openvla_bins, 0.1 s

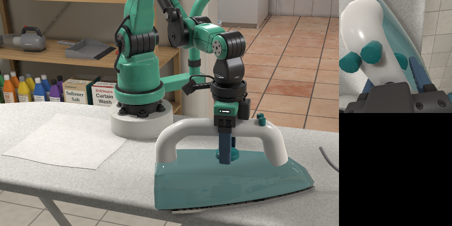R 98 60 821, 4 92 40, -25 40 -88, 46. Camera 1360, -4 -91 -41

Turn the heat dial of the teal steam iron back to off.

128 128 128 129 128 128 129
